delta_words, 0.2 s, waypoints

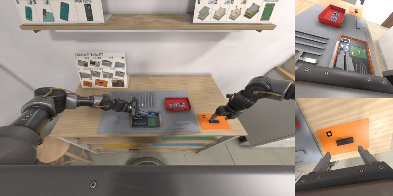R 471 589 289, 0 100 0, 100 0 1, 86. L -12 636 356, 85 53 0, 2 -3 -100, 4. Base. Head 0 52. Camera 669, 0 79 61, 100 0 0

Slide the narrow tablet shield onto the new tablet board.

R right 0 tipaway 0 L down 4 away 1 tipnear 1 tipleft 1 open 2 B500500500
